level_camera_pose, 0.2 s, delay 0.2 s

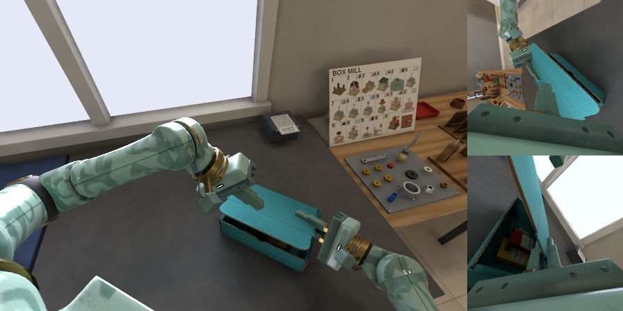R 165 513 280, -70 21 69, 20 -86 46, 9. L 50 413 260, 68 73 -9, -73 68 9, 0. Base. Head 25 46. Camera 630, 0 72 70, 100 0 0
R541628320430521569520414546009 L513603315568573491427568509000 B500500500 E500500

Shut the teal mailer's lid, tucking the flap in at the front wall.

R541629320430521569520414547005 L525609303557582505418557493000
